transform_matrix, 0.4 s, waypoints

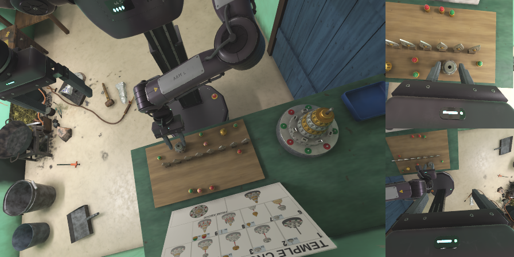R 363 -201 456, 0 0 -100, 0 -100 0, 110. L 417 -52 66, 50 0 -86, -1 -100 0, 45. Base. Camera 640 101 778, -35 -10 -93, 23 95 -19
right matrix: 1.000 0.001 -0.002 0.363 0.001 -1.000 0.000 -0.201 -0.002 0.000 -1.000 0.456; gripper: 0.110
left matrix: 0.864 -0.007 0.504 0.417 -0.008 -1.000 -0.001 -0.052 0.504 -0.004 -0.864 0.066; gripper: 0.045
base: 0.000 0.000 0.000

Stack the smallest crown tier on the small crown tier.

right matrix: 1.000 0.001 -0.002 0.363 0.001 -1.000 0.000 -0.202 -0.002 0.000 -1.000 0.456
left matrix: 0.864 -0.007 0.504 0.418 -0.008 -1.000 0.000 -0.051 0.504 -0.004 -0.864 0.051
